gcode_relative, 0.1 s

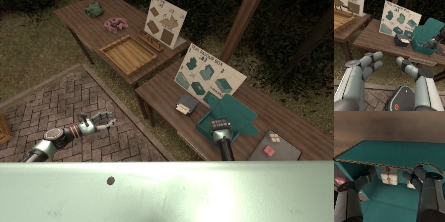R 354 -334 40, 6 -37 -93, 70 68 -23, 60, tips 0 -38 145, 12 41 147, -12 37 146. L 407 287 206, 57 -73 -36, -71 -67 24, 30, tips 0 24 146, 12 -23 147, -12 -23 147. Base. Camera 116 1 825, 47 0 -88, -1 -100 0

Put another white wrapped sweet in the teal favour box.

T1 G91 G1 X2.2 Y-9.1 Z19.2 A0.5 B-0.2 C-1.9 S60.2
T1 M100 (index) 0.0 -2.3 -0.1
T2 G91 G1 X0.0 Y0.0 Z0.0 A0.0 B0.0 C0.0 S30.1
